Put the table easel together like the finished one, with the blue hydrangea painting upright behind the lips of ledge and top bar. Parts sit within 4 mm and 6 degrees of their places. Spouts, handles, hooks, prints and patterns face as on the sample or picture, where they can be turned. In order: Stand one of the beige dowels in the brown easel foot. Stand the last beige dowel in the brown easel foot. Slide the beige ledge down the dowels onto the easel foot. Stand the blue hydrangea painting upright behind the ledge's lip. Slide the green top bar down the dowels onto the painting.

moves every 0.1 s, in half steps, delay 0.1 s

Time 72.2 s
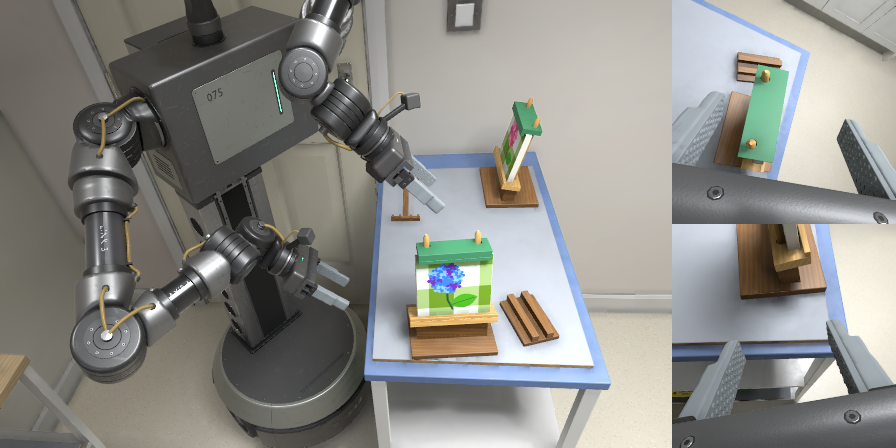C542 R484694412577562487500480402066e397651359 L527639415567572483498479402091e503550468

hold
hold
hold
hold
hold
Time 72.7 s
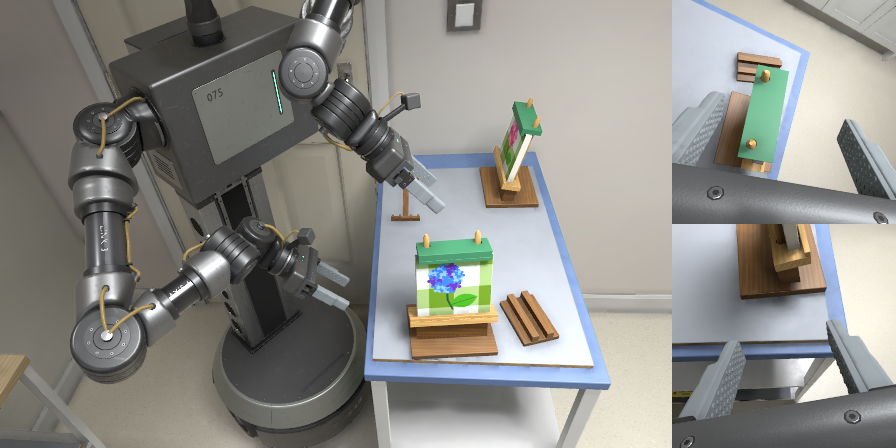C542 R484694412577562487500480402066e397651359 L527639415567572483498479402091e503550468

done
